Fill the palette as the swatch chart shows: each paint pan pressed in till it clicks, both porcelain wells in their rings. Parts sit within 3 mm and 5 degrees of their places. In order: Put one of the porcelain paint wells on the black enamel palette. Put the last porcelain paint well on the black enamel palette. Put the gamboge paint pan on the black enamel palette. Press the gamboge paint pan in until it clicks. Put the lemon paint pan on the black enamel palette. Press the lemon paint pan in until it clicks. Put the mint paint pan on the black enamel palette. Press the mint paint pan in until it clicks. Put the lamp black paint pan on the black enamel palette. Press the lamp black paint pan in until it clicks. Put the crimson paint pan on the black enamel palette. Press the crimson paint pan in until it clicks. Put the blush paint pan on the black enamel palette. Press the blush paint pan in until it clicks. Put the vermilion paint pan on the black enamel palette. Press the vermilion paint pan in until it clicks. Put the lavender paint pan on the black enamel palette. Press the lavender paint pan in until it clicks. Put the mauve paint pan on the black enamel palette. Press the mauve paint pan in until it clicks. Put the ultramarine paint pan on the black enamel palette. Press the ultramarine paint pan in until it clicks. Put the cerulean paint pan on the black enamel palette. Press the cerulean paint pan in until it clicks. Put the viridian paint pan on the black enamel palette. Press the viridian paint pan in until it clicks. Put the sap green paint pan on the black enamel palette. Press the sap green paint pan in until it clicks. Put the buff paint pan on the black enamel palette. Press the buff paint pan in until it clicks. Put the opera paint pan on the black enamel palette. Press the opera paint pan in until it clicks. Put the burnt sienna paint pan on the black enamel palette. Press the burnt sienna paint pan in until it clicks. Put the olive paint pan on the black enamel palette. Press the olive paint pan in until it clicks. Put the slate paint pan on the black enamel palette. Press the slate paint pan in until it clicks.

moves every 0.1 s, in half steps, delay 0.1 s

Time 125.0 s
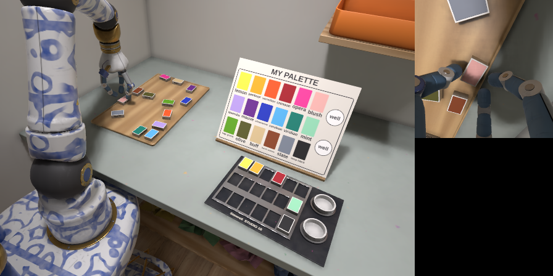C540 R432629455500600500417500556031t500461647i513508647m487508647e435534380

R502500501
hold
R504504501500498500500
R504510499
R502520499500498500500e493504508
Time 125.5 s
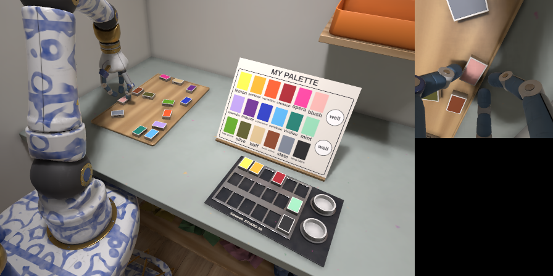C540 R433629455500600500416500555031t500461647i513508647m487508647e435534381

R500524500
R499518502
hold
Rm499500500
Rm499500500
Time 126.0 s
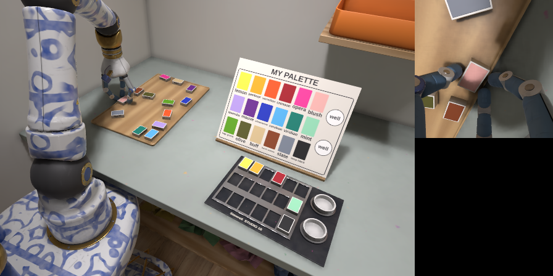C540 R433633455500600500416500554030t500461647i513508647m488508646e434534382

hold
R501500498
R501498498
hold
Ri501500500
Ri502500500
hold
Rt500501501i498498500m502499500
Rt500503500i498499500
Rt500504500
Rt500505499i498499500m502499500
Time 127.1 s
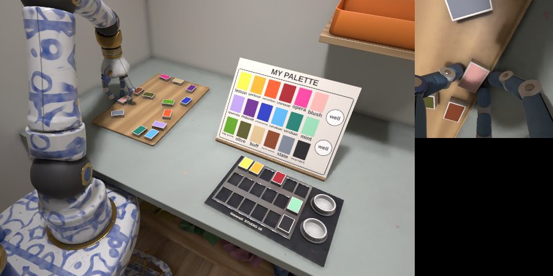C540 R433633455500600500416500554029t500462647i513508647m488507646e434534382

Rt500504500i498498500m502499500
Rt500504500m501499500
Rt500504500i498497499
Rt500505499i497496498
Rt500506499i497495498m501498500
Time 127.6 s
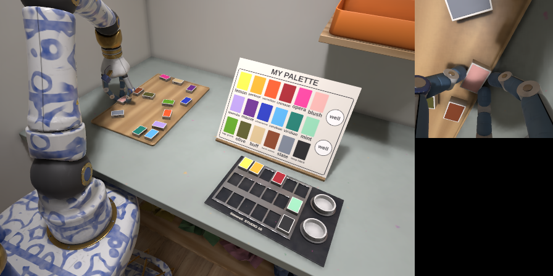C540 R433633455500600500416500554024t500467647i512508648m490507646e434534382

Rm501497500
Rt500506498m500496500
hold
Rm500497500
R500498500
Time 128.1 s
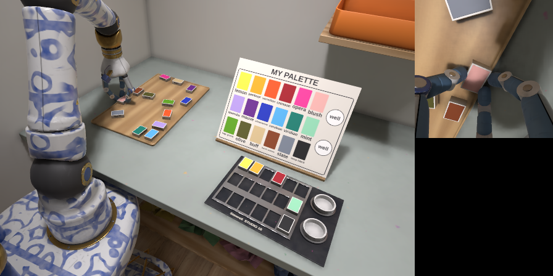C540 R433633455500600500416500554023t500468647i512508648m490507647e434534382

R500486500
R503472497
R516468488t500502500
R532474476t500503500
R553478462500502500500
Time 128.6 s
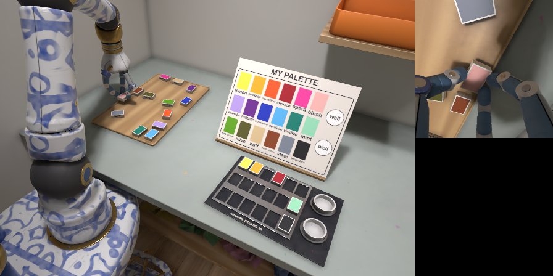C540 R435628453500600500416500554022t500468647i511506647m489507648e434533379

R570486448i499496499
R583492439t500506499
R591496433
R594498430500502500500
R593500432
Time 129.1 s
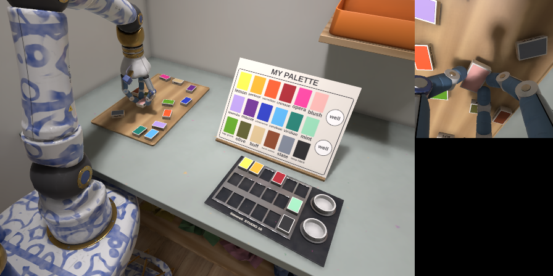C540 R455625438499600501417499555022t500468648i511505647m489506648e437529367

R593500432
R593498432
R591498431498502499500
R594500430
R591500431
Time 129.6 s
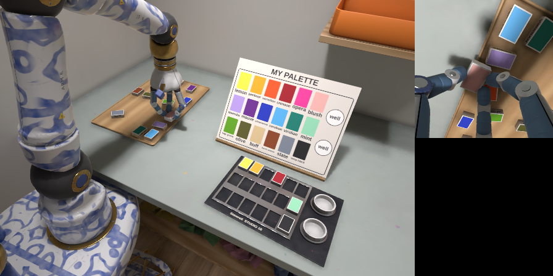C540 R479625420499600502417498556022t500468648i511505647m489506648e439527359

R593500432500500500500
R591500433500502500500
R591500431
R594498430
R594500430
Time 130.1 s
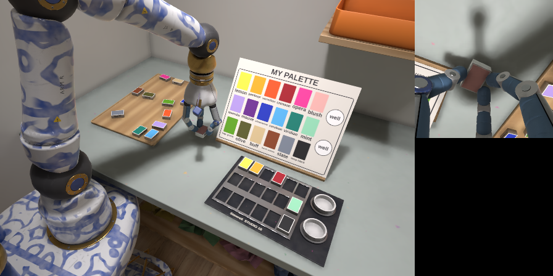C540 R503625402498600502418497557022t500468648i511505647m489506648e444528358

R593500432
R593500432500502500500
R591500433
R593500432
R591498431
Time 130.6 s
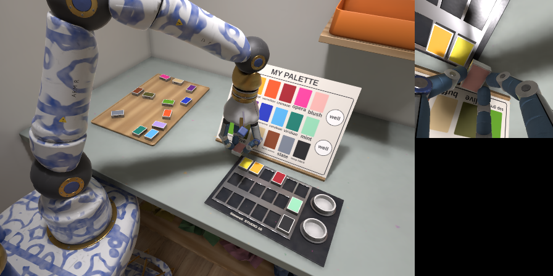C540 R528625384497600503418495558022t500468648i511505647m489506648e456531361

R591500431499502498500
R591500433
R590502435501502498500
R585506438
R575512445500502500500
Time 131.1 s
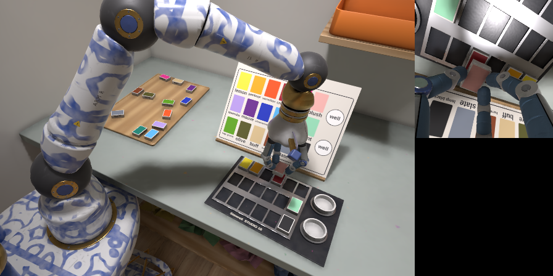C540 R552625366497600503419495559022t500468648i511505647m489506648e474539362

R556514460
R537514474
R516508488
R505504497
hold
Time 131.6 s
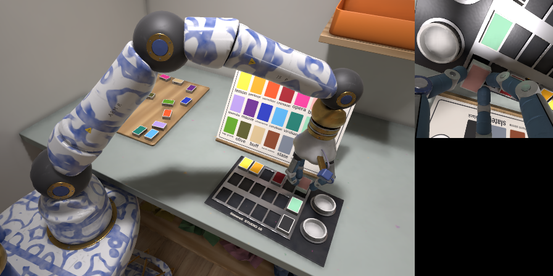C540 R563628358496600503420495559022t500468648i511505647m489506648e486547359

hold
R500504500500496500500
R500512500499494502500
R500516500
R500514500500498500500
R500512500
